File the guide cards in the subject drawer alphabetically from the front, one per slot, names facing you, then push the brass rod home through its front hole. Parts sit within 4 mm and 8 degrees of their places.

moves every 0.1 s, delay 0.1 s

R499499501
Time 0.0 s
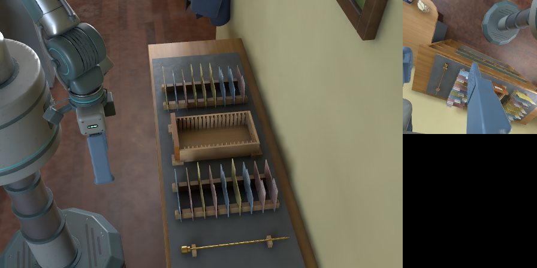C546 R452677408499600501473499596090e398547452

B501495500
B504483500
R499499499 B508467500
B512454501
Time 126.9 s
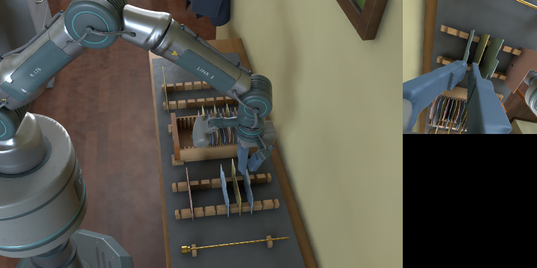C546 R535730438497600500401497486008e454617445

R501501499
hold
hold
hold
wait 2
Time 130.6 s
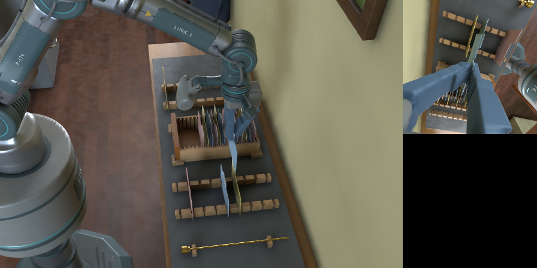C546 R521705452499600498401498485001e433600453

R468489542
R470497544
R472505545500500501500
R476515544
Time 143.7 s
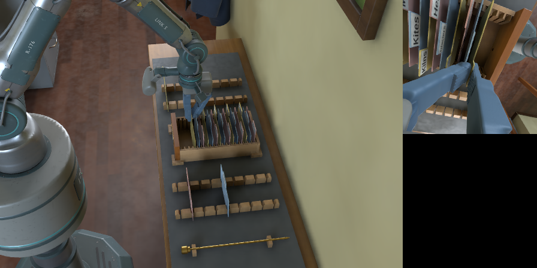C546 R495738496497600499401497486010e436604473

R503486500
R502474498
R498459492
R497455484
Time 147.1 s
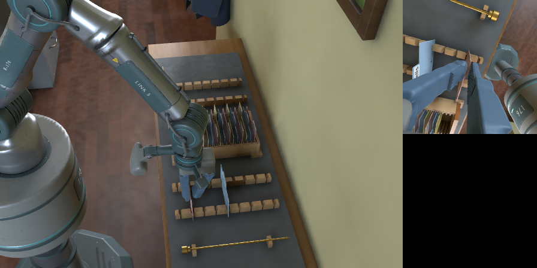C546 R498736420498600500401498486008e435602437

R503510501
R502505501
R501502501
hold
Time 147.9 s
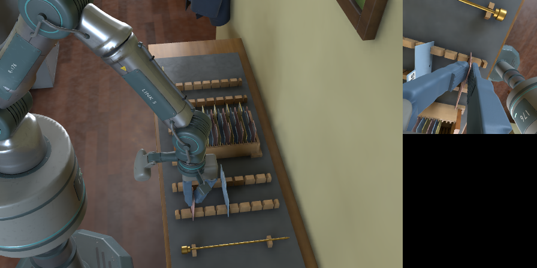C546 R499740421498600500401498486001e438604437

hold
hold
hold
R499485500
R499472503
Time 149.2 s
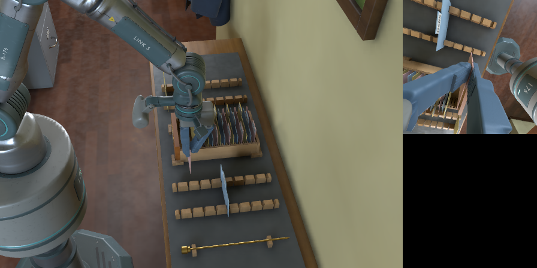C546 R497721455498600497401498486001e425595453

R498496551
R499498548500500499500
R500502538
R500505527500500500500
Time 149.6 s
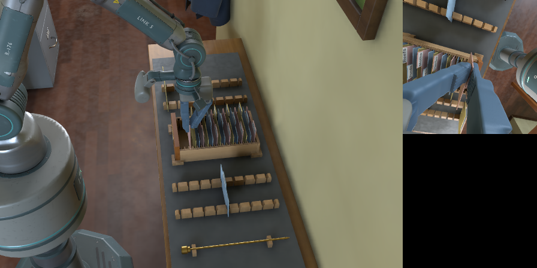C546 R496721471499600495401498486001e425595460

R500507514
R500507505
hold
hold
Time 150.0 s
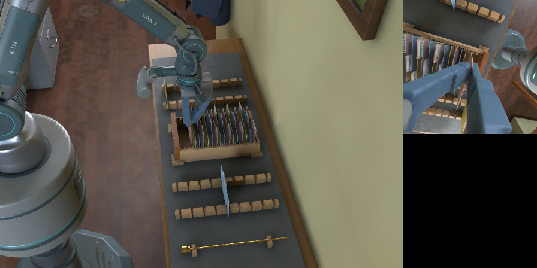C546 R497724475498600495401498486001e427597462

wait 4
R499499499
hold
hold
hold
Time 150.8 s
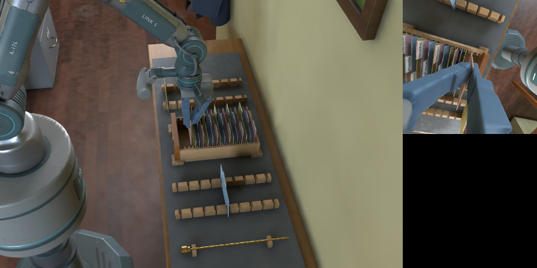C546 R497724475498600495401498486001e427597462

R499504499
R499508500499499499500
R499508501
R499506503
R499508501502500500500
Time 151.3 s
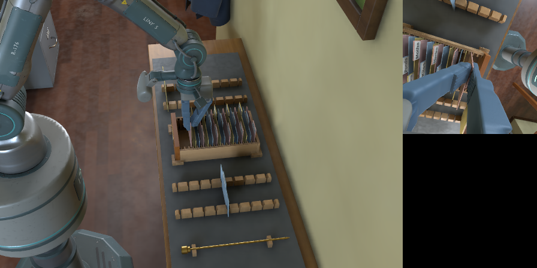C546 R496727475499600494401498485001e429598463

R499514498503500500500
R500519496503500500500
R499521497503500500500
R499518499
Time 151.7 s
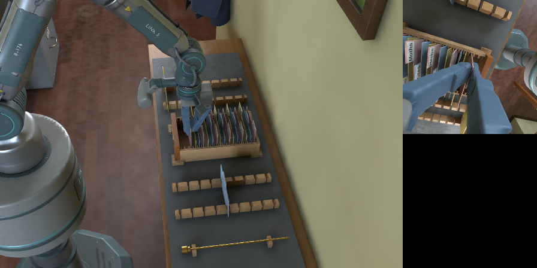C546 R497733474499600498401498485001e433600462

R499514500
R499507500
hold
hold
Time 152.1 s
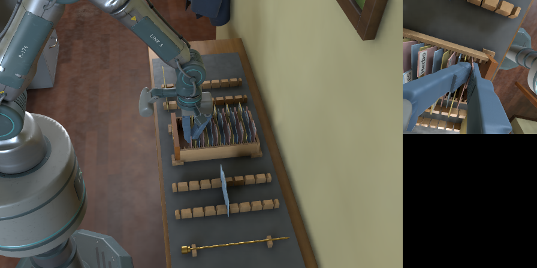C546 R497738474499600499401499485001e436602462

R499499500
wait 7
R499499500500500500510
R499499500500500500503
R499496500
R498484500
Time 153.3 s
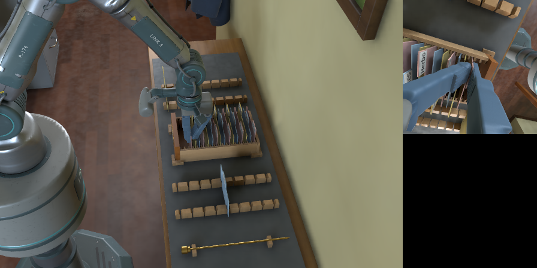C546 R496738474498600499401498485007e435602462

R499471499
R500461494
R502458486
R507463474
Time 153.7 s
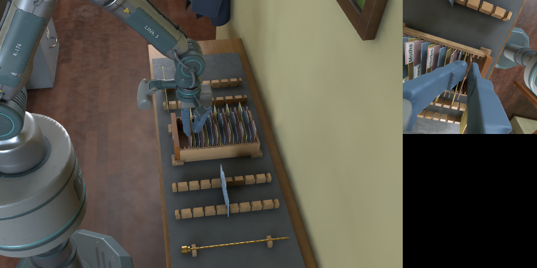C546 R497724472499600499401499485008e427596460

R512474464
R517489458
R520502456
R523511457
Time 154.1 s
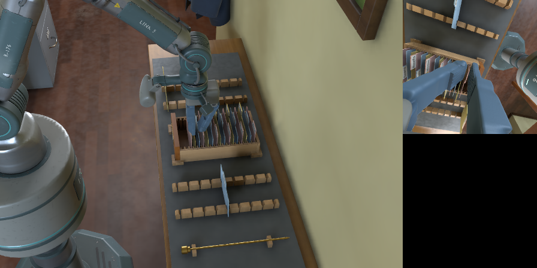C546 R504718456498600500401498485008e428597453

R524516460
R524518463
R524519467499500500500
R520516474
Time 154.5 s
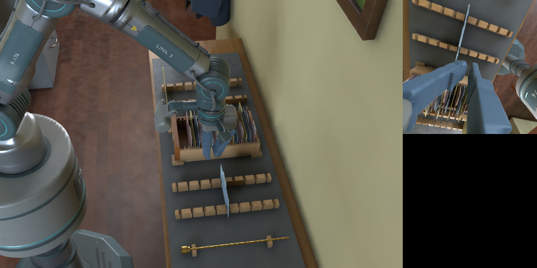C546 R515726440498600500401498485008e439604447

R516513482
R509508490
R504504496
hold
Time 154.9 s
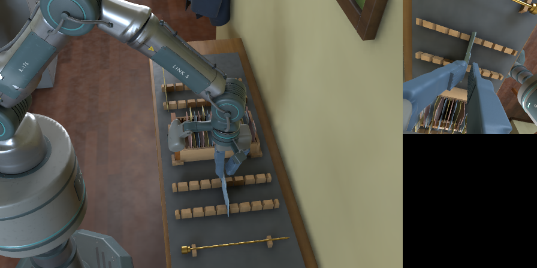C546 R520730435498600500401498485008e445608444

R499499500
hold
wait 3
R498498502
hold
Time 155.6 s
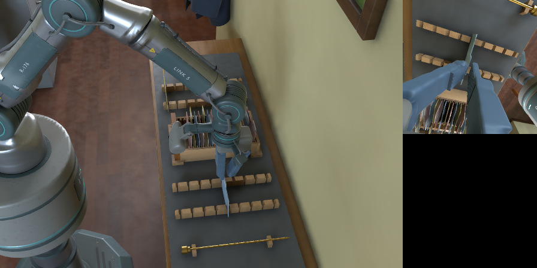C546 R519730435498600499401498485008e445608444

hold
hold
R500509501
R500518501501501500500
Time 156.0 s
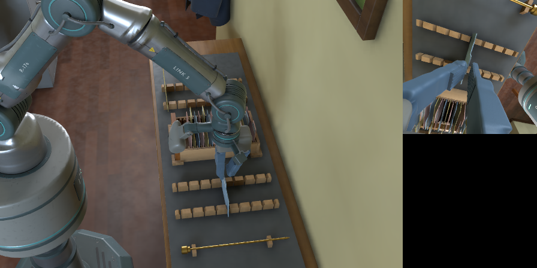C546 R520733435498600499401498485008e445609444

R501522501
R502516501500500500500
R503510501
R503505501
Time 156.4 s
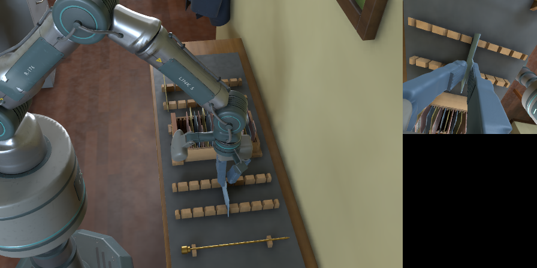C546 R521739435498600500401498486008e450613444

R501502501
hold
hold
R498498501500500500492
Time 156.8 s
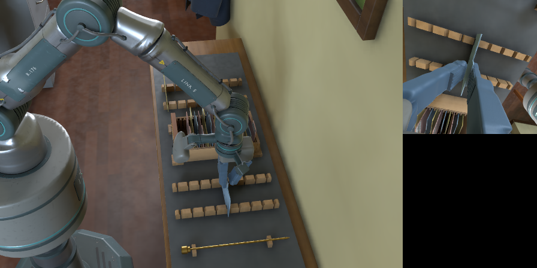C546 R521740435498600500401498486008e450613444

hold
hold
R499499500
hold
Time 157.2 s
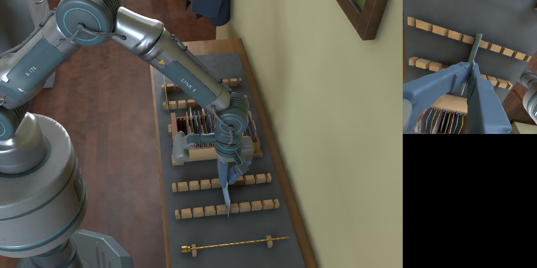C546 R521740435498600500401498486001e450613444

hold
hold
R499485501
R497472503
R487464514
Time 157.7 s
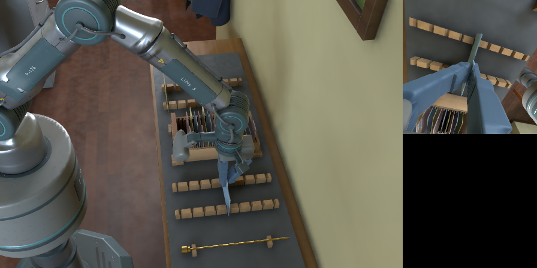C546 R521733436498600500401498486001e448611444

R475466527
R469465536499500500500
R469464539499500500500
R471465540499500500500
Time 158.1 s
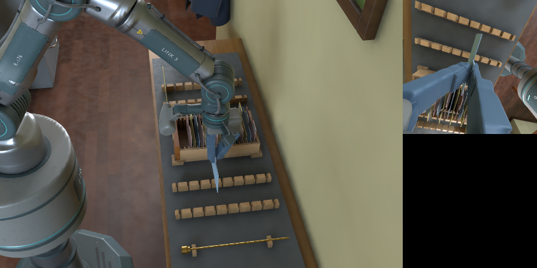C546 R510721448499600499401499486001e434600450

R472467541
R473470545
R473475548500500501500
R475486551
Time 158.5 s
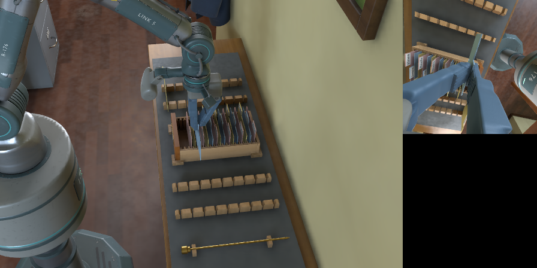C546 R499709466499600497401499486001e420593457

R478499551499500501500
R484517544
R490531534500500500500
R494535519
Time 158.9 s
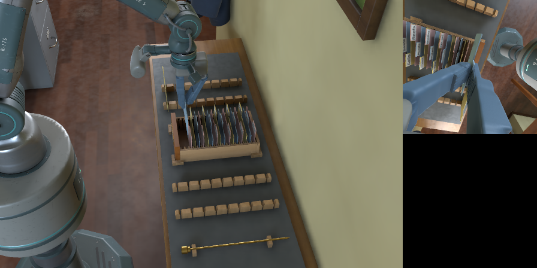C546 R492716485499600495401498486001e420593464

R497529508500500500500
R499519501
R499511500
R499504500
